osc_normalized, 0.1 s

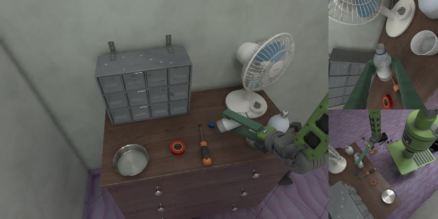R 739 25 130, 79 35 -50, -25 -56 -79, 53. Camera 193 227 742, 70 10 -71, 9 -99 -5

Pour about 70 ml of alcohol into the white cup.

[-0.003, -0.014, -0.027, 0.051, 0.018, -0.033, 0.28]
